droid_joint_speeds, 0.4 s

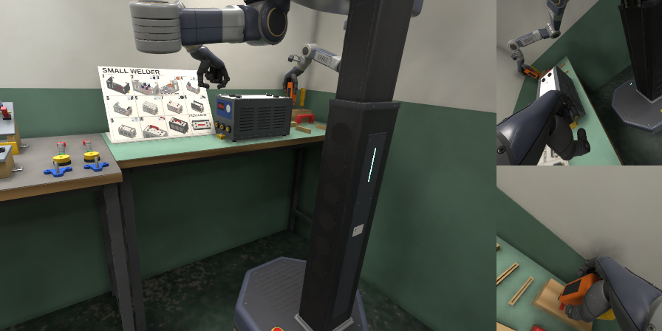R joints 54 69 -61 72 53 -73 6, 617 -389 998, -1 -5 -100, 100 0 -1, 58, tips 15 10 125, 21 83 125, 4 83 126, -13 84 122, -27 85 109. L joints 95 82 -80 119 121 -87 -64, 283 257 1031, 0 0 -100, 0 100 0, 16, tips 17 -25 106, 17 -69 107, 7 -43 74, -10 -41 66, -21 -39 60. Torso joints 598. Base. Camera -569 678 1104, 78 -53 -34, -55 -84 5

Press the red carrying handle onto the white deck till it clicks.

[-0.05, 0.20, 0.14, -0.02, 0.10, -0.20, 0.01, 0.39, 0.000, 0.000, 0.000, 0.000, 0.000, 0.000, 0.000, 0.000, 0.000, 0.000, 0.000, 0.000, 0.000, 0.000, 0.000, 0.00, 0.00, 0.00, 0.00, 0.00, 0.00, 0.00, 0.83, 0.000, 0.000, 0.000, 0.000, 0.000, 0.000, 0.000, 0.000, 0.000, 0.000, 0.000, 0.000, 0.000, 0.000, 0.000, 0.000, 0.000, 0.000, 0.000]
